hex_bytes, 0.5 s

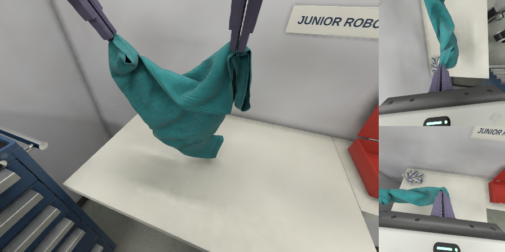R 85 70 307, 13 82 56, 94 8 -34, 3. L -172 68 388, 31 89 33, -30 42 -86, 2. Base. Head 0 40. Camera 1249, 0 64 76, 100 0 0

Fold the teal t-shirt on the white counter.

800800800800800800F6C800800800800800800FFF800800800800800
